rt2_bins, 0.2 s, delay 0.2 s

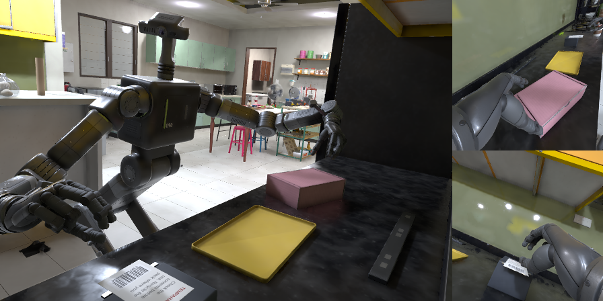R 470 -636 133, 86 30 -42, 44 -2 90, 22, tips 15 28 125, 24 65 125, 6 66 125, -10 40 66, -21 39 59. L 613 191 136, -21 -46 -86, -71 68 -19, 96, tips 15 12 123, 24 -106 124, 7 -105 125, -10 -40 66, -21 -39 60. Base. Camera 842 -918 371, -48 85 -23, 86 51 8

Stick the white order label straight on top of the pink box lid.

0 143 127 120 128 128 128 217 128 127 129 128 128 128 128 127 128 129 128 128 128 127 128 128 128 128 128 128 128 0 128 128 128 128 128 128 128 128 128 128 128 128 128 128 128 128 128 128
